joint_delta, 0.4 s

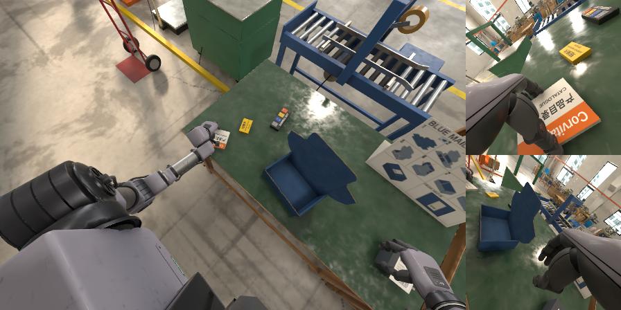R joints 2 41 122 55 -75 -11, 470 -330 1094, 7 5 -100, 82 57 8, 28, tips 15 25 125, 22 69 125, 5 68 125, -13 69 121, -33 69 109. L joints -8 16 85 -8 -45 41, 425 434 834, 2 0 -100, -86 -50 -2, 96, tips 14 13 123, 26 -104 125, 5 -102 125, -16 -103 122, -38 -95 107. Torso joints 609. Base. Camera 198 41 1696, 25 27 -93, 73 -68 0

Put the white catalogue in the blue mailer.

R501499500499499500501t500500500i500500500m500500500r500499500l500500500 L493508533507475498489t502453503i498522504m500517500r500505501l500500500 B500500500
